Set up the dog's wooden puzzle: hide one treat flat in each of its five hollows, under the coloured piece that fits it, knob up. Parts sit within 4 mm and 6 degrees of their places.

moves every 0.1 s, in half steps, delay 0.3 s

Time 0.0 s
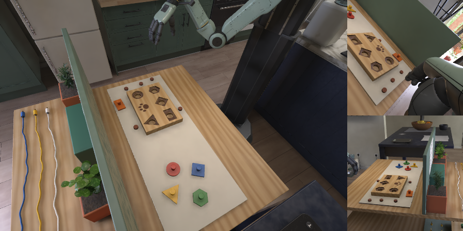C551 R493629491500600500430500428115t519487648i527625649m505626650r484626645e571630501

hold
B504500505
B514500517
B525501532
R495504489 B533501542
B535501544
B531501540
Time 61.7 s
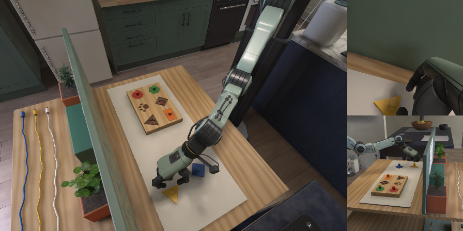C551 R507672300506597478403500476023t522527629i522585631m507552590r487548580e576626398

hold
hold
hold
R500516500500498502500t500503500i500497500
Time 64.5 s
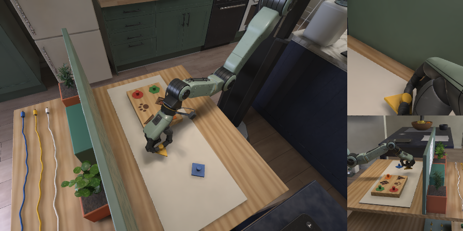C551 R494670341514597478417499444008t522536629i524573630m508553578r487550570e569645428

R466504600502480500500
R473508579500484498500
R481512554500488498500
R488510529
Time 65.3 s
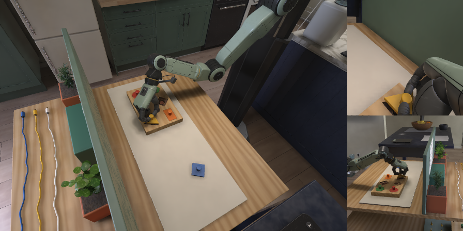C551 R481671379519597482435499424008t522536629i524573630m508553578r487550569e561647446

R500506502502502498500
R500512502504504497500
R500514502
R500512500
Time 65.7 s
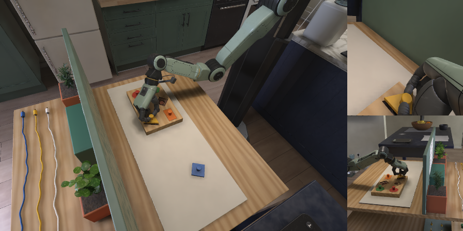C551 R481672379519597483435500424008t522536629i524573630m508553578r487550569e561647446

R500510500
R500508500
hold
hold
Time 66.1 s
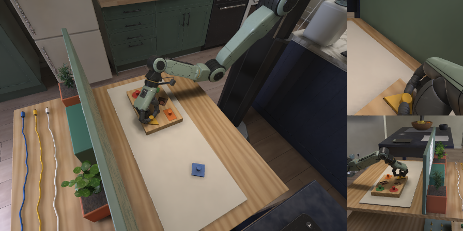C551 R481675380521597484433502425008t522536629i524573630m508553578r487550569e561648446

hold
R502502500t500501499i500498499
Rt500500499i500499500
R500502500t500499500i500501500
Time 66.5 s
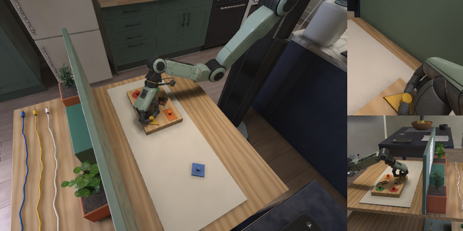C551 R481676380521597484433502425008t522536629i524573630m508553578r487550569e562648446

hold
Rt500499500i500501500
R500494500t500498500i500501500
R500480500t500494501i499506500m500500501r500500501
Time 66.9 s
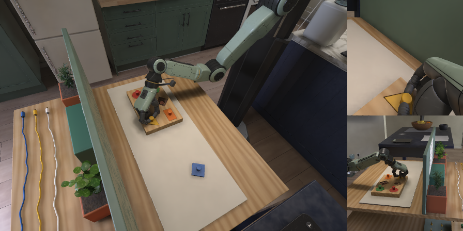C551 R481676380520597484433502425009t522535629i524574631m508553578r487550569e562648446

R502466498t500491501i499510500m500499505r500499505
R516466484t500494501m500500507r500499507
R533474462t500498500m500500507r500499507
R557484435500502500500t500501499m500500506r500500505
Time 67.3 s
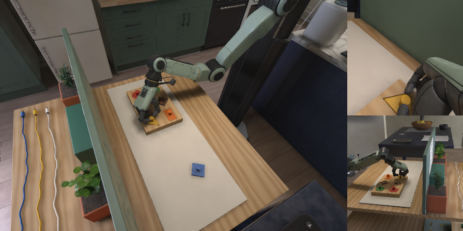C551 R481673380520597484433502425015t522531629i524578631m508553579r487550570e561648446

R578488416r500500503
R587494409
R587500407500500500500m500500501
R585502407498502500500
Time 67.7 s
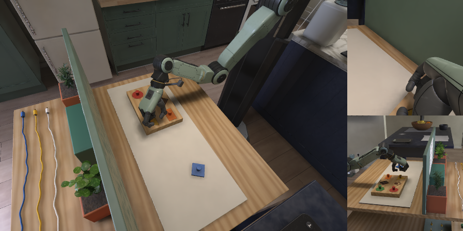C551 R491668369520597484433502426022t522527629i523584631m508553588r487549578e564648442

R585506408
R587510407r500500501
R585510407498502502500
R580514414
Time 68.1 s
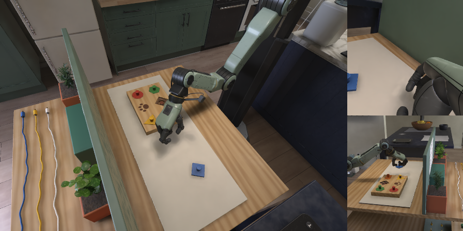C551 R510668348520597483432501427022t522528629i523584631m508552589r487549579e574651434

R571518425
R552520444
R533520464
R516512484
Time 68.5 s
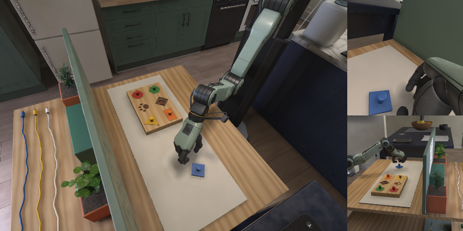C551 R529671328519597483431501427022t522528629i523584631m508552589r487549580e583652426

R504504497
hold
hold
R498514500500502500500t500502500i500498500
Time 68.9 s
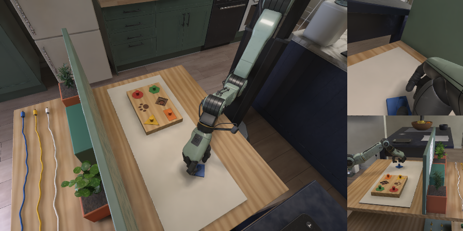C551 R536674321519597483431501427022t522528629i523584631m508552589r487549580e587651423

R498530498t500505500i500495500
R500532500i500495500
R500524500i500495500
R500514502t500502500i501495500
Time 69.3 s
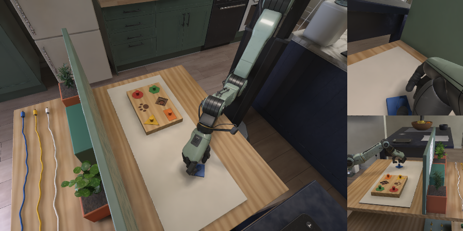C551 R535676321519597482431500428020t522529629i523583631m508552589r487549580e587652423

R500508500t500502500i501495500
Rt500502500i501495500
Rt500503500i500495500
Rt500504500i500495500
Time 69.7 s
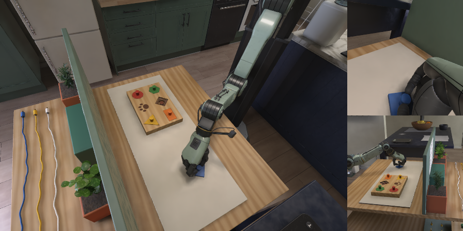C551 R535681321519597482431500428012t522533629i524577631m508552589r487549580e588653424

R500498500t500500499i500499499
R502488500t500502499i500497498m500500498r500500498
R499474504i501497497m500500496r500500496
R491456521498502500500t501504498i501496498
R480442544m500500496r500500496
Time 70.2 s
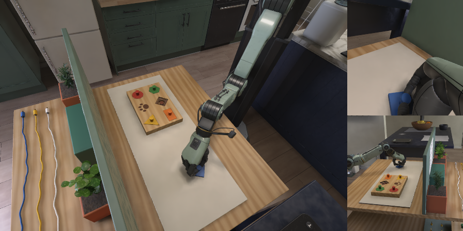C551 R535681321519597482431500428008t522535629i524573632m508552589r487549580e588653425

R466442572500504500500t500503499m500500496r500500497
R453448597m500500496r500500497
R449460606502504498500m500500496r500500497
R449470610502506498500
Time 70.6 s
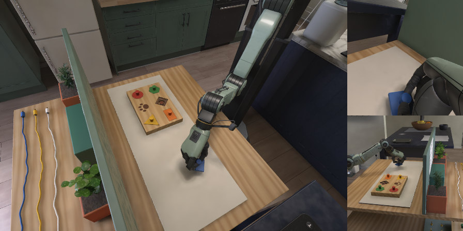C551 R533672326518596481430499429007t523536628i524572630m508553585r487549576e587653426

R449476610502506500500m500501497r500501497
R449482610502504500500
R447488610502504498500
R447492610502506498500r500501499
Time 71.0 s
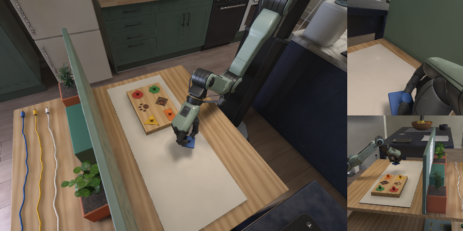C551 R522663349517596480427499432007t522536629i524572630m508553580r487549572e583655435

R449500610
R449504610502504500500
R449508610500506500500
R449514608500506498500
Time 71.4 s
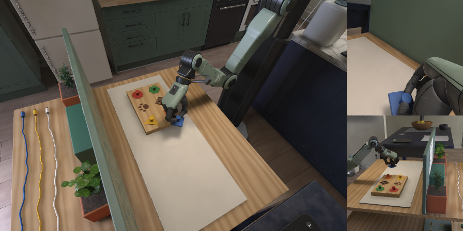C551 R511659373517596480424499435008t522536629i524572630m508554578r487550570e579657445

R452526601502506498500
R458534589502504500500
R469542564
R480546542502502500500
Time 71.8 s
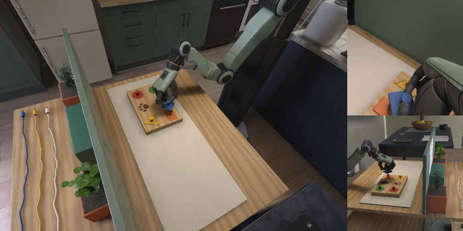C551 R499661397516596479422499438008t522536629i524572630m508554578r487551569e576658455

R491528519
R497508506
hold
hold
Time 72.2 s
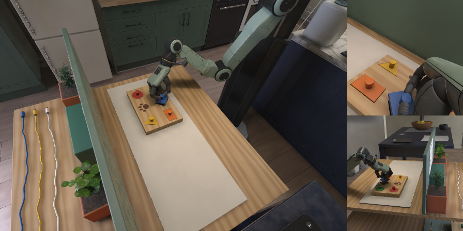C551 R492670413516596479420500440008t522536629i524572630m508554578r487551569e577659461

R502506500504504501500
R504514501506506501500
R504514501
R502512500
